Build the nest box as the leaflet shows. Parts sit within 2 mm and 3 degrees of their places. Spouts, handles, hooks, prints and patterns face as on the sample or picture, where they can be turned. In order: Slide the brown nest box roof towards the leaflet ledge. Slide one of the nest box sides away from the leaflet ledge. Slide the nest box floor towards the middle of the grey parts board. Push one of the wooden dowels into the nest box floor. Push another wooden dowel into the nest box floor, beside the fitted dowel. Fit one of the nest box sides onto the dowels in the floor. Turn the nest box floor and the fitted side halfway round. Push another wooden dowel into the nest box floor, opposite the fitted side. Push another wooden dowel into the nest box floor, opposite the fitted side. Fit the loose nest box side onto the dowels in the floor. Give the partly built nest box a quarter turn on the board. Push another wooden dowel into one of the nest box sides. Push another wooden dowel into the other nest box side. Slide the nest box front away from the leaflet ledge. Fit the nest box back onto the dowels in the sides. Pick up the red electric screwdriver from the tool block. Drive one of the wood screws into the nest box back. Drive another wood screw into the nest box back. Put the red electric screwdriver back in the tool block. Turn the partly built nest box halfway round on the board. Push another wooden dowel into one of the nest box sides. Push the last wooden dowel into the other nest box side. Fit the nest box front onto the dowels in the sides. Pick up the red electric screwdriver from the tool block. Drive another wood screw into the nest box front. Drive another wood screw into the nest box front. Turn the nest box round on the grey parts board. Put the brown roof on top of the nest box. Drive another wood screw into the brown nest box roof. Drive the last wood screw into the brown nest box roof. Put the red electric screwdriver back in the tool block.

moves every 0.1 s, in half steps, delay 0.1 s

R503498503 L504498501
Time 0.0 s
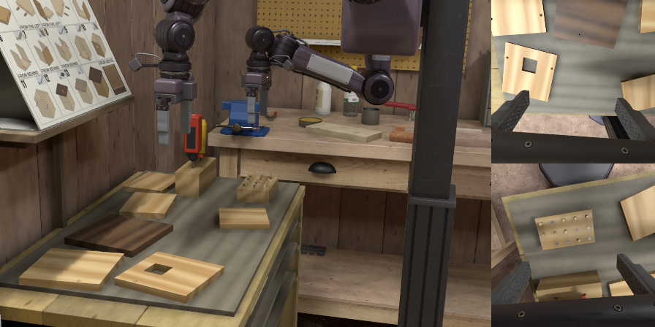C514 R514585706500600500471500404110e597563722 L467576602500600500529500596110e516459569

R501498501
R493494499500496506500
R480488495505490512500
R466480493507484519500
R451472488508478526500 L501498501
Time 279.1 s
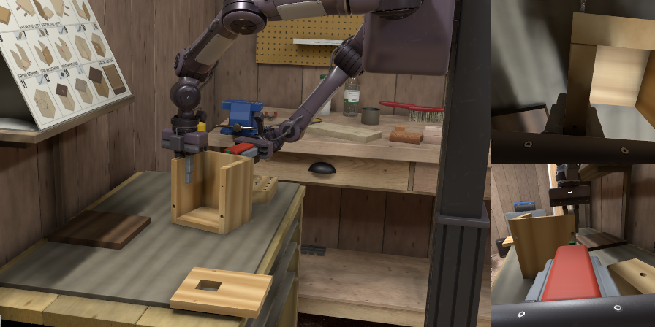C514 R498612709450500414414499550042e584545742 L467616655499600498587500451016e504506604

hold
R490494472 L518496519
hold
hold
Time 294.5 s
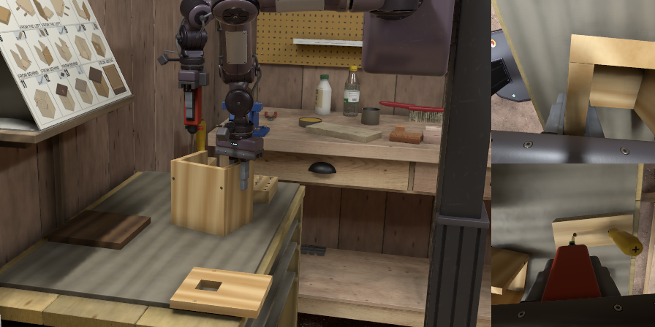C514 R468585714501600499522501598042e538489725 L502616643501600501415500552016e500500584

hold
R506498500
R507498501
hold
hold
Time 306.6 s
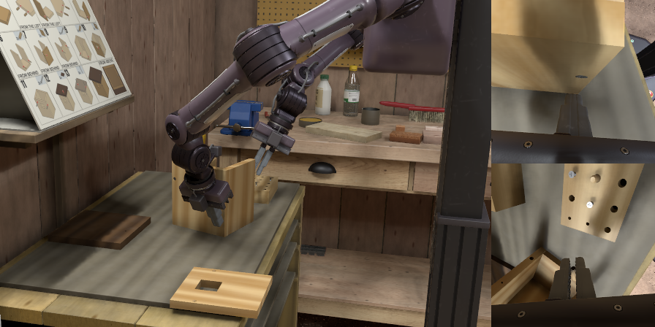C514 R512619686458588480590542497006e587526755 L490632623526586543586500448000e513525550

R497510465469534475500
R498512463470532476500
R497512465470532476500
R497514465472530475500
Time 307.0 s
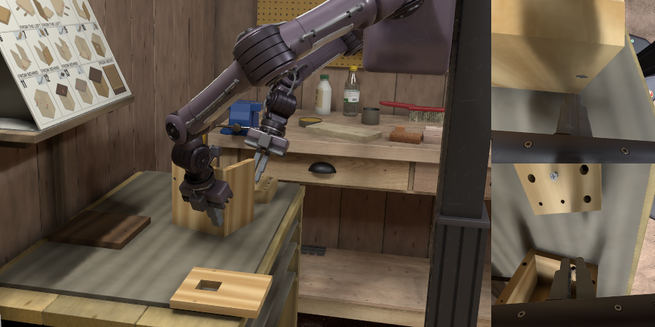C514 R511622677470589467591517463006e582532750 L490632623526586543586500448000e513525550

R494518465476524479500
R490520467484520485500
R492520474491512492500
R495516482
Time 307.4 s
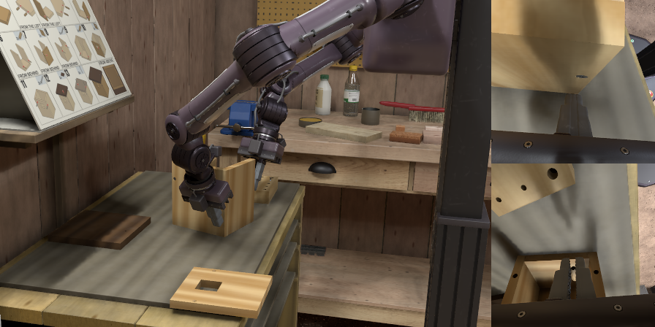C514 R509626671475588460586501449006e579536746 L490632623526586543586500448000e513525550

Re485502492
R500500497500500500500
hold
hold
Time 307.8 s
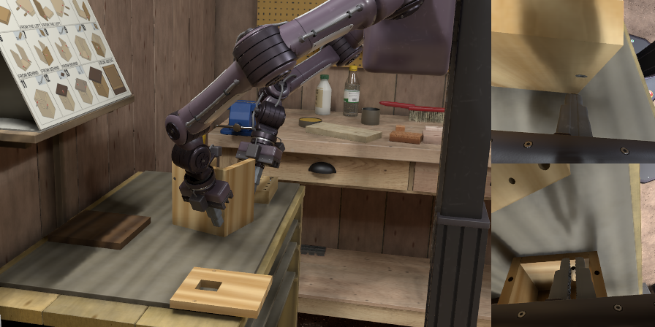C514 R508628669476588459585500448006e577537745 L490632623526586543586500448000e513526550

hold
hold
hold
R503500503
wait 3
R510500495 L503498500
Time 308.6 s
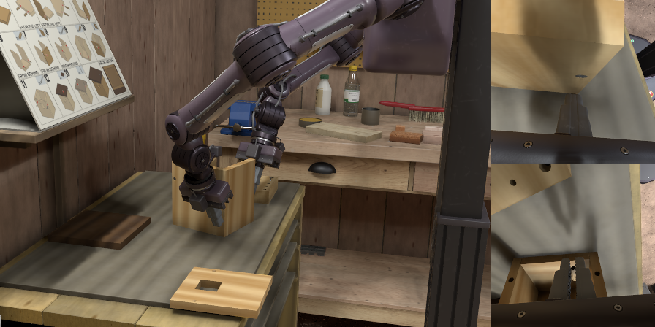C514 R508628669476588459585500448006e577537745 L490632623526586543586500448000e513525550

R516502488
R525504482 L503496500
R531508477
R527510479 L501496501
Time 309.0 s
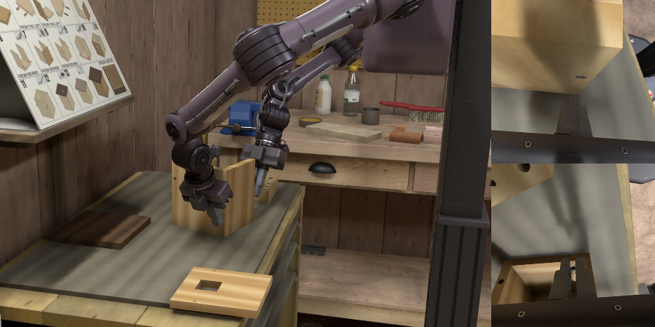C514 R513629666476588459585500448006e579539744 L490632623526586543586500448000e513525550

R517510481500502500500
R508508485 L503498503
R501506490
R497502492
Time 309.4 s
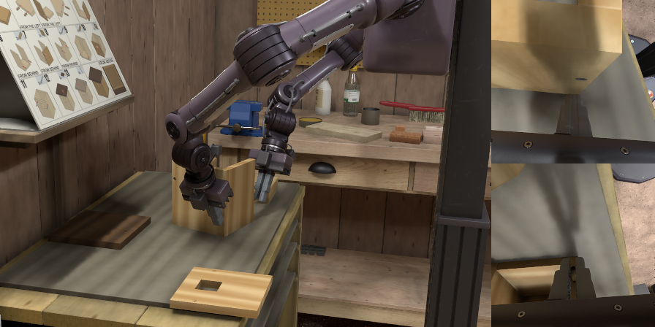C514 R515631663475588460585500447006e579540743 L490632624526586543586500448000e513525550

R497500492 L504498501
R497498495 L506498503
R498498496 L504498504
R498498496 L504498504
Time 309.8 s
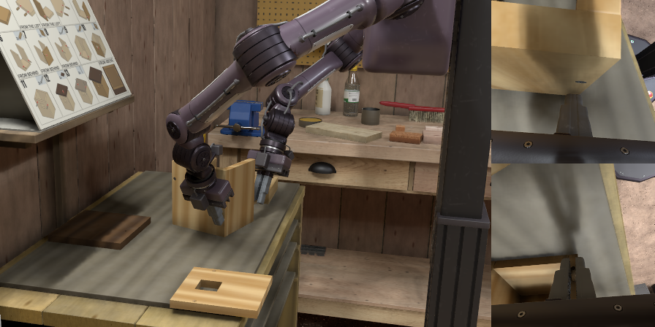C514 R514631661475588460585500447006e578541742 L491632624526586543586500448000e513525550

R498498493
R498498493 L504498504
hold
R498498496
hold
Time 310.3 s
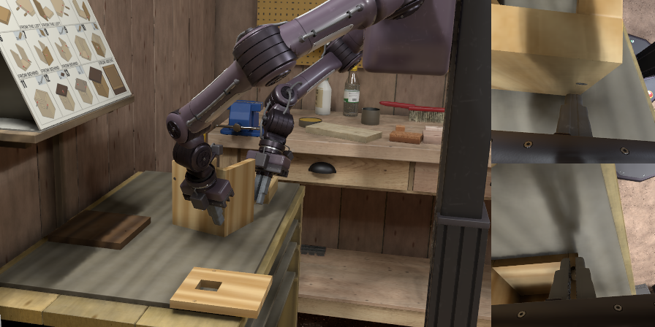C514 R513631660476588460585500447006e577542741 L491632624526587543586500448000e513525550

hold
R498498493 L506498505
R497498492 L507498507
R494498489 L508498510
R494498486 L509498511
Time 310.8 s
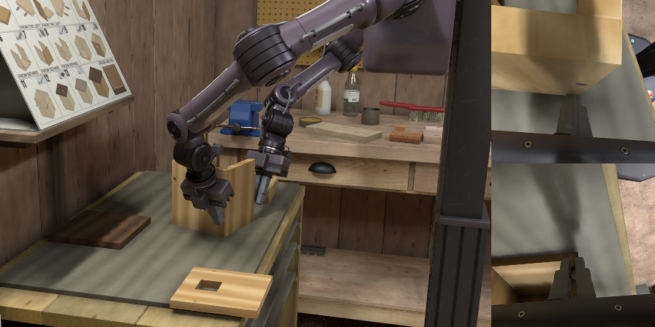C514 R513631660476588460585500447006e577542741 L491632624526587542586500449000e513525550

R491498484 L512498514
R490498481 L512498516
R489498479 L512498519
R488498478 L514498521
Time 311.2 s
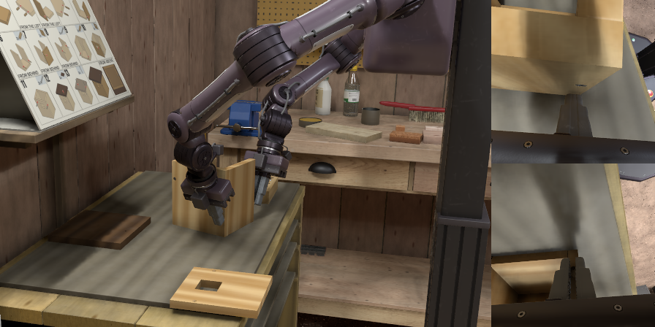C514 R512631658476589461585500447006e575542740 L491632624525587542586500449000e513525550

R489498479 L515496522
R490498481 L517496523
hold
hold
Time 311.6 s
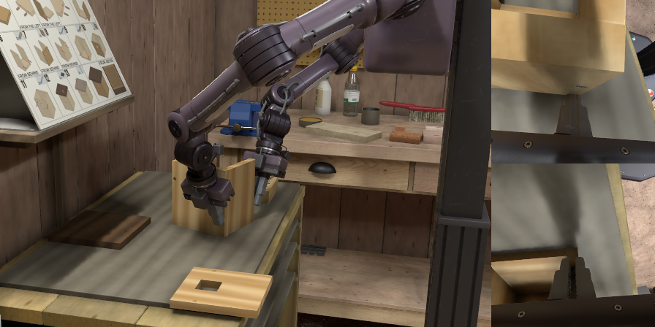C514 R511631657476589461585500447006e574543739 L491632624525588541586499449000e513525550

R492498485 L515496519
R494498486 L514496515
R495498490 L506498508
R498498493 L501498501
R500498497 L501500496
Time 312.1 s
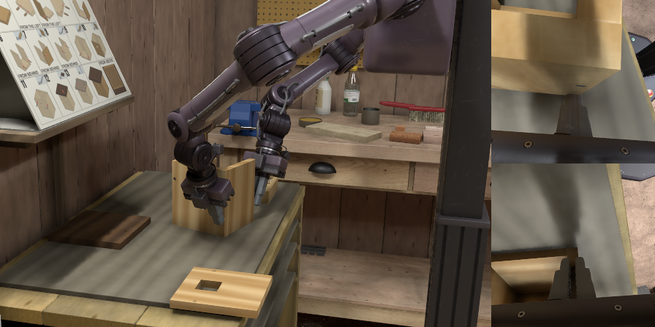C514 R511631657476589461585500447006e574543739 L491631624525587542586500449000e513525550

R501498499499500501516 L500500494
L500498494
hold
hold
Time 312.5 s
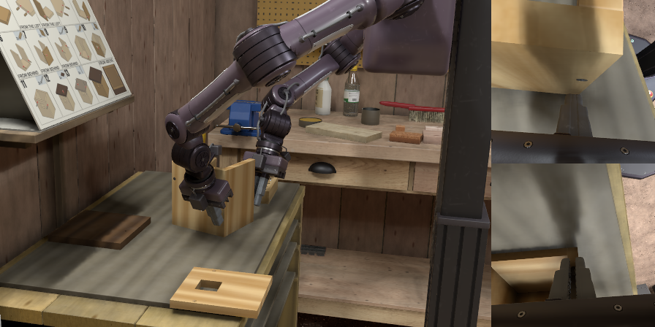C514 R511631657476588460585500447010e575543739 L490631623526586543586500448000e513525550

hold
R503500503
R503498503 L500500500
R506494505 L487500502
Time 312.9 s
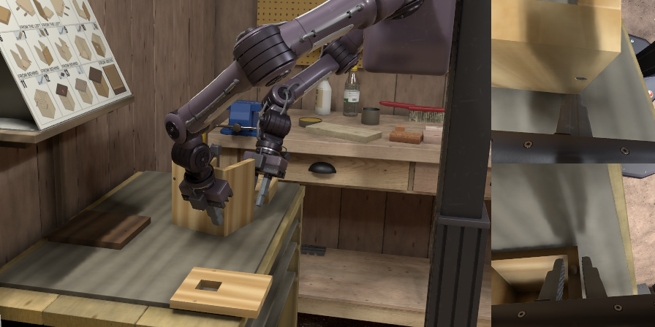C514 R511631657475588460585500447022e575543739 L490631623526586543586500448000e513525550

R509488511501498501500 L472500507
R511480521503494505500 L448500513499500499500
R511476529508488510500 L430500518
R512478535515482516500 L422500527499500499500
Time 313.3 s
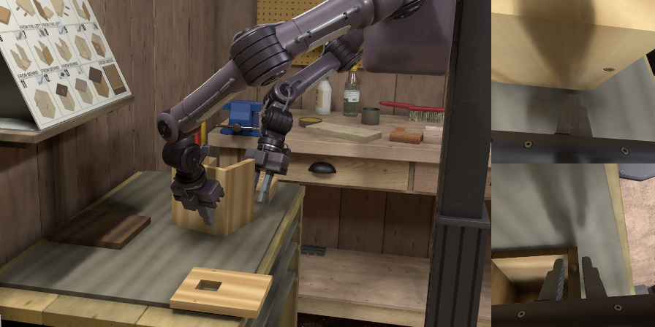C514 R513629659475588460586502449022e577541741 L483632624527586543586499448000e511526556

R510480536519476520500e506472524 L425504532500500497500e477498636
R509482538525470523500 L430498539e491502648
R506482538528468525500 L432488546502502504500e513516641
R509484538528466525500 L456486546e523522606
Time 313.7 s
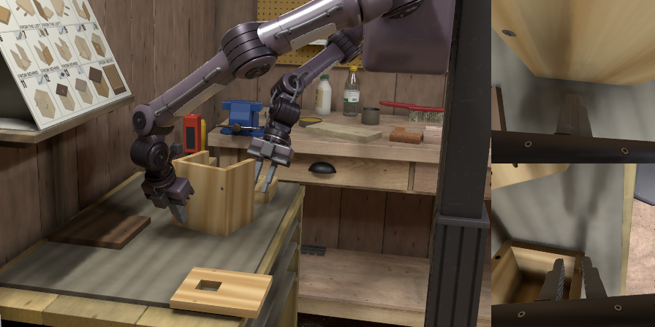C514 R514624667468589468592521467022e579535747 L466633632529586543585497448000e507526582

R509484538528466525500 L481488542502500504500e520516561
R508484536530466524500 L499500526e511510523
R509486535530466524500 L508506512
R509488535531466522500 L509504502
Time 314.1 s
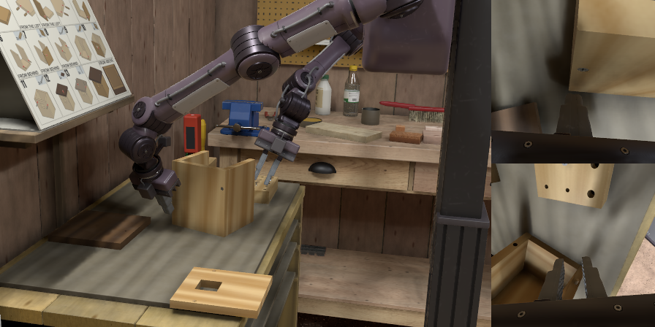C514 R516621676458588478591542498022e583529752 L460631641528586543585499447000e510529596

R509488535532466524500
R509488535532466524500
R512490535531466522500
R512492535531466522500
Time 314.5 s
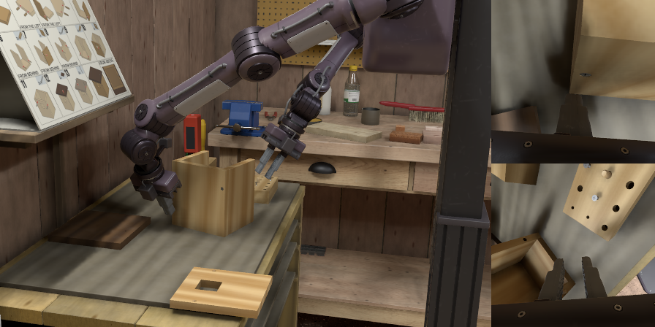C514 R517618684448584487578554532022e588525756 L460632642528586544585499448000e510529597

R512492535532466524500
R510492536532466524500
R512494535532464524500
R510494533532466524500
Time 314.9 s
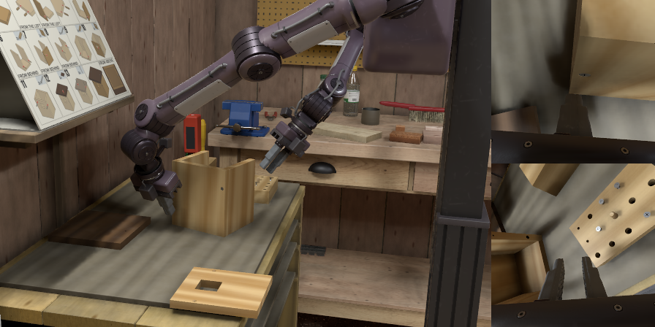C514 R520617692437577491557554562022e593521758 L460632642527586544585499448000e510529597

R510496533534466522500
R510498531534466522500
R510498531532468524500
R510500531532468524500e501498501
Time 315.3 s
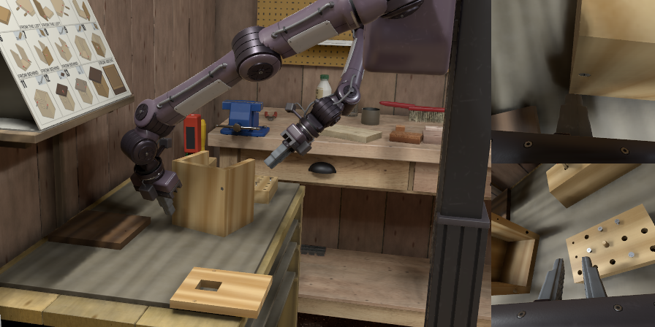C514 R522616700427567491528542586022e597520759 L460632642527586544585499448000e510529597

R507502528532466524500e503500500
R506504527534468525500e513508498
R508506526534470525500
R505510521529472521500
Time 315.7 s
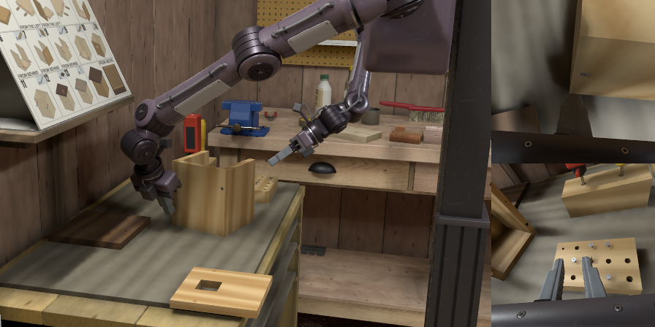C514 R523617708417554487496518598022e600521759 L460632642528586544585499448000e511529597

R499514516525478517500
R493516507516486512500
R492516503507494507500
R496510499503498503500
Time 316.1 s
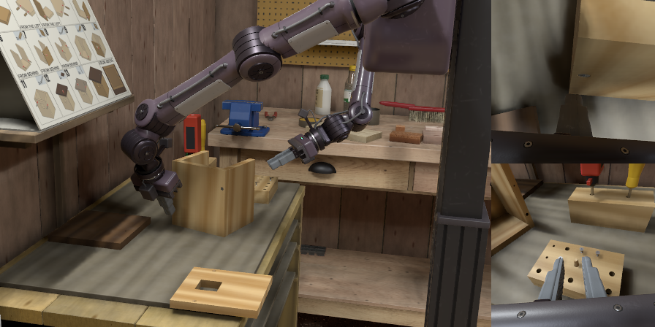C514 R523621711413547482481502598022e598524758 L460632642527586544585499448000e511529597

hold
R500498497
hold
hold
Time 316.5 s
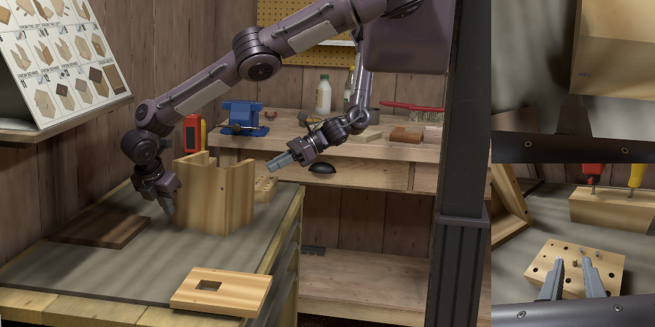C514 R522622711413547482480501598022e598525757 L460632642527586544585499448000e511529597

hold
L507496495
R501498496
L507494495
L507494495500502500500
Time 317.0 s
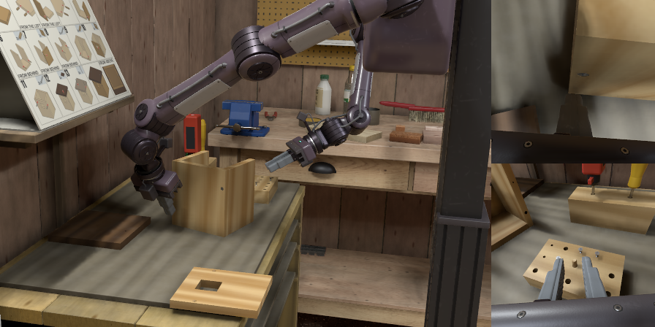C514 R522622711413547482480501598022e598525757 L460632642527586544585499448000e510529596

L505496497
hold
R500500497
R493502496
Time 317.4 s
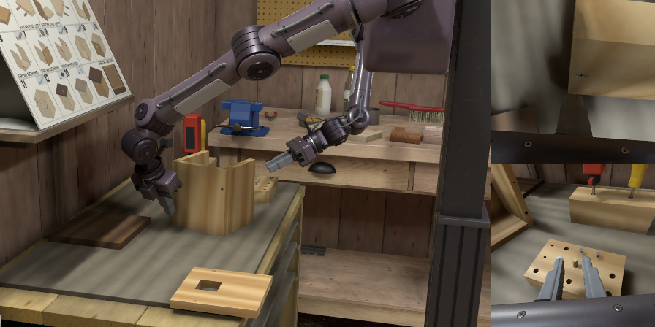C514 R522622711413547482480501598022e598525757 L460632642528586543585499447000e510529596

R481506494
R471512493503500500500
R471518493
R478520494
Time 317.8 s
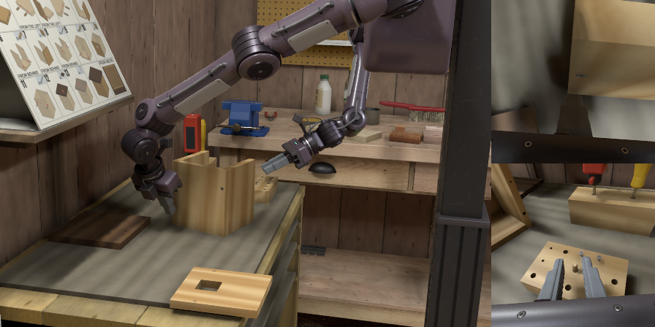C514 R518623710413547483480500598022e595527756 L460632642528586543585499447000e510529596

R487520496
R496516499
R503510497500500500478
hold
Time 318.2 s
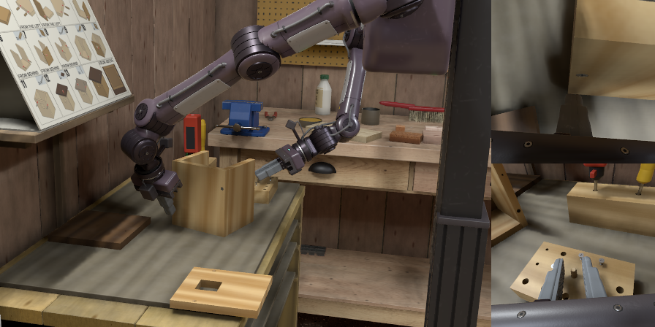C514 R514628710413547483480500598022e593530754 L460632642528586543585499447000e510529596

hold
R500498497
hold
hold
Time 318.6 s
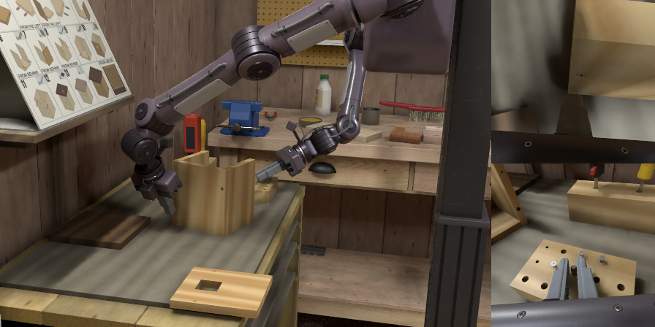C514 R514628710413547483480500598007e592531754 L460632642528586543585499447000e510529596

R501496499
R501490499
R501482499
R501474499
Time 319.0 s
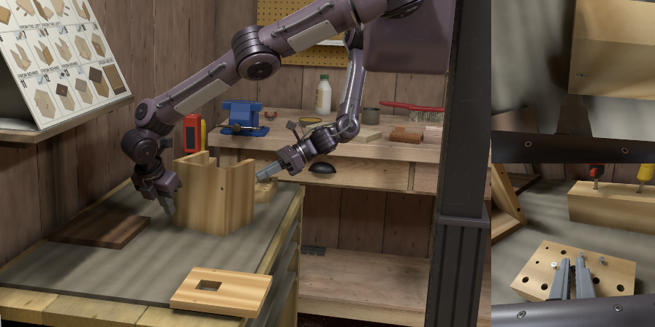C514 R514628710413547483480500598006e593530754 L460632642528586543585499447000e510529596

R500468497
R500466497497504497500
R498470493490508493500
R494478489481512488500
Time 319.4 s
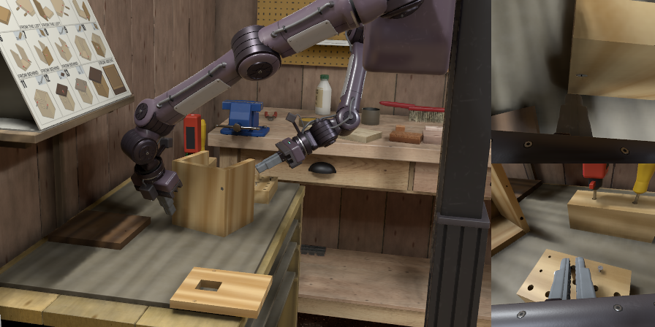C514 R514622710414548483482501598006e595526757 L460632642528586543585499447000e510529596

R489486488472518483500
R489492485468524479500
R489494482465526476500
R489494482466526475500
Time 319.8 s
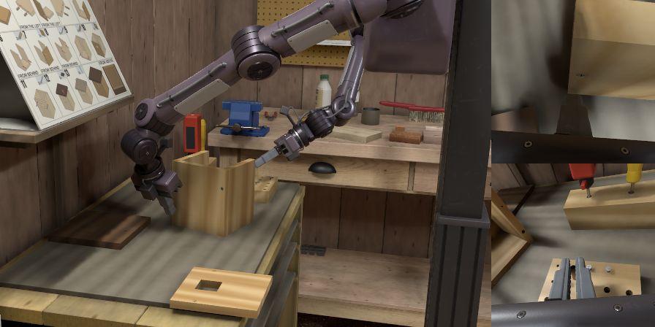C514 R512618708418555485496522598006e596522758 L460632642528586543585499447000e510529596

R488494484468528476500e486488504
R489494482466528478500
R489496479468528476500
R489496479468530476500
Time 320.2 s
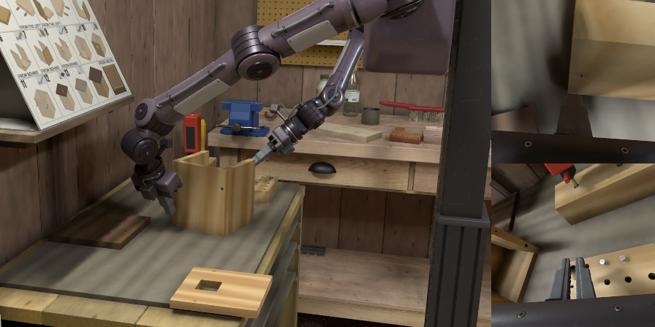C514 R509618704425565486522544587006e595520759 L460632642528586543585499447000e510529596

R489496479468530476500
R492496479469530475500
R490498478469530475500
R490498478469532475500
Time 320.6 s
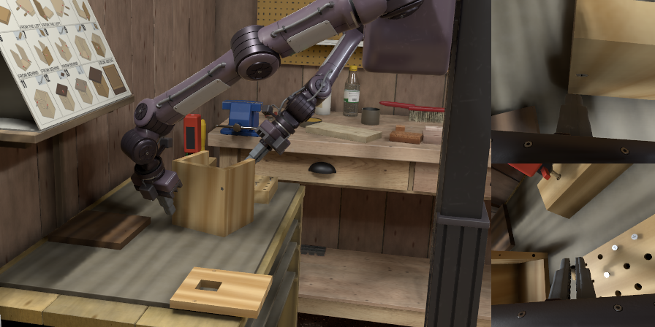C514 R507617700435574484549557566006e592519759 L460632642528586543585499447000e510529596

R490498478472532475500
R490500478473532473500
R489502477472532475500
R490504478472534475500
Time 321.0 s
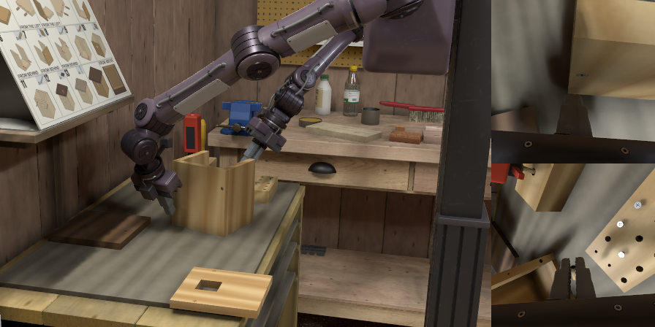C514 R504617696446582481573557538006e587521757 L460632642528586543585499447000e510529596

R490504478473534473500
R490506478473534473500
R489506477475534474500e465512482
R489508477475534474500e466514481
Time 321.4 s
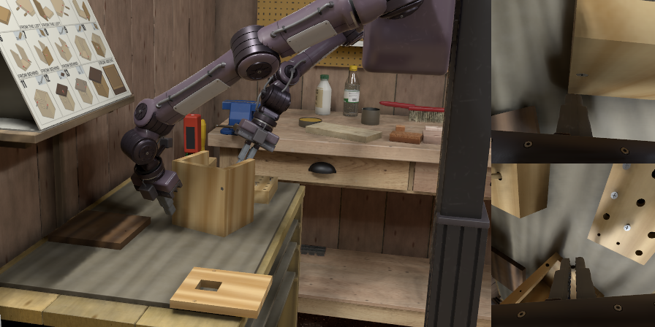C514 R501619691459588475590543502006e580524754 L460632642528586543585499447000e510529596

R487508475475534474500e469516480
R490510475475536474500
R489510477476536476500
R489512477476534476500
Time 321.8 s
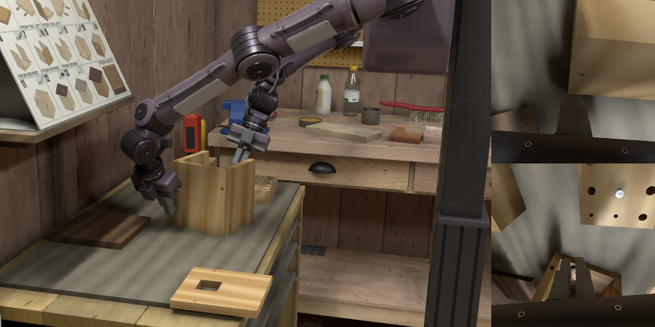C514 R498621686468589468593523471006e575528749 L460632642528586543585499447000e510529596

R489514474478532477500
R487518472482526481500
R489520474489518488500
R489518479495508493500
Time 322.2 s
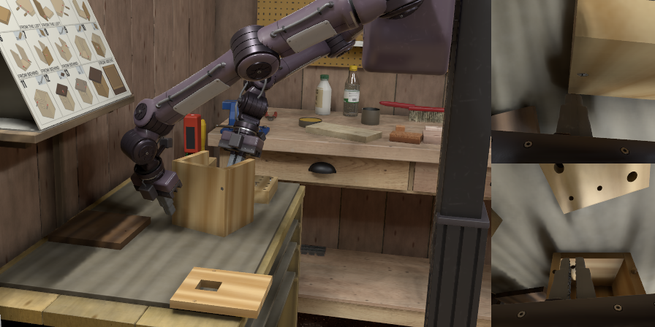C514 R495624681474588461587503451006e571532745 L460632642528586543585499447000e510529596

R494512486
R498504493500502500500
hold
hold
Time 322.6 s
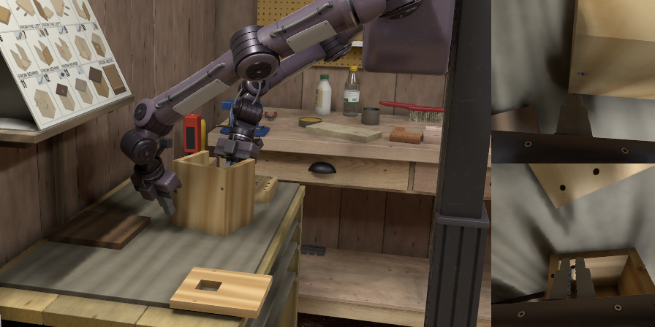C514 R493627678476588460585499447006e569535742 L460632642528586543585499447000e510529596

hold
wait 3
L508496497
hold
hold
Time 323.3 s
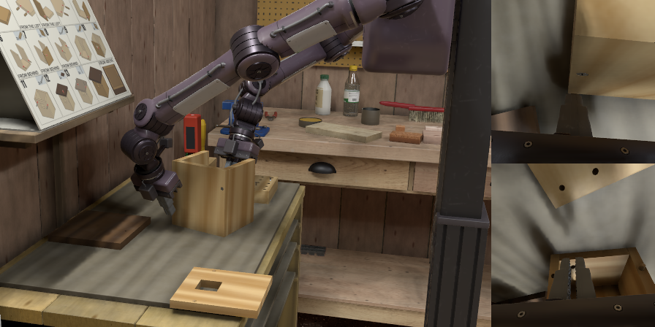C514 R493627678475588460585499447006e569535742 L460632642528586543585499447000e510529596

hold
R496500502
R486502506500498500500 L507494498
R475506510 L507492498
R468508512501498501500
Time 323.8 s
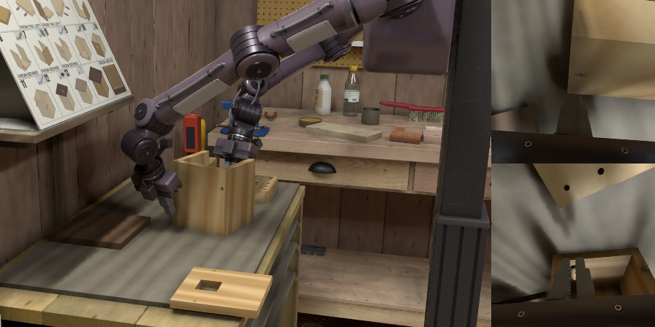C514 R492628679476588460585499447006e568535742 L461632642528586543585499447000e510528596

R471510511 L505494497
R479510505 L507494498
R489508498
R494504492
